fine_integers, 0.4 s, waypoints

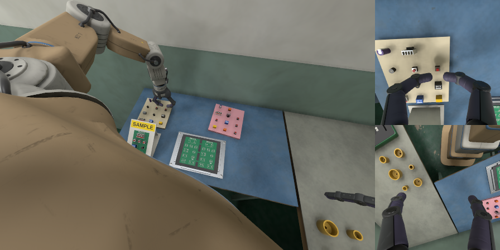R 315 -289 278, 0 0 -100, 0 100 0, 126, tips 0 -74 146, 0 74 147. L 357 457 48, 0 0 -100, 47 -88 0, 19, tips 0 19 130, 0 -17 130. Base. Head 40 59. Camera 69 45 652, 39 33 -86, 64 -77 0
31465,-28894,27756,-1,-31400,16,12610,0,-7442,14611,0,7367,14672,35715,45659,4812,30466,7602,41,1893,0,1854,12995,0,-1698,13046,0,0,0,6992,10266

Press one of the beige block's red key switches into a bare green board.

31452,-28890,27763,-2,-31412,2,12610,0,-7436,14613,0,7361,14675,35529,45674,1370,30429,7734,24,1892,0,1888,12940,0,-1727,13061,0,-1,0,6970,10253
